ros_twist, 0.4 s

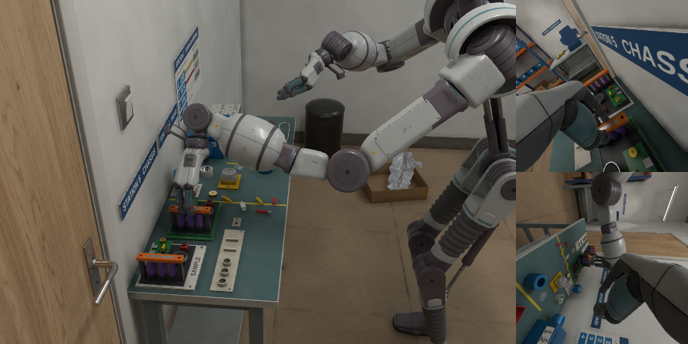R 610 -82 1073, 85 6 -53, 0 100 10, 12, tips 21 35 153, 23 81 154, 9 54 92. L 849 355 902, 0 -1 -100, -1 -100 1, 16, tips 21 -36 154, 33 -73 155, 9 -73 155. Base. Camera 504 1614 1807, 10 -85 -52, -99 -11 -1

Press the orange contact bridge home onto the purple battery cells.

right_twist: {linear: {x: 0.000, y: 0.000, z: 0.000}, angular: {x: 0.00, y: 0.00, z: 0.00}}
right_gripper: {position: 0.012}
right_thumb: {thumb_x: 0.000, thumb_y: 0.000, thumb_z: 0.000}
right_index: {index_x: 0.000, index_y: 0.000, index_z: 0.000}
right_middle: {middle_x: 0.000, middle_y: 0.000, middle_z: 0.000}
left_twist: {linear: {x: 0.001, y: 0.000, z: -0.005}, angular: {x: 0.00, y: 0.00, z: 0.00}}
left_gripper: {position: 0.001}
left_thumb: {thumb_x: -0.001, thumb_y: 0.006, thumb_z: 0.002}
left_index: {index_x: 0.001, index_y: -0.004, index_z: 0.002}
left_middle: {middle_x: 0.001, middle_y: -0.005, middle_z: 0.002}
cmd_vel: {linear: {x: 0.000, y: 0.000}, angular: {z: 0.000}}
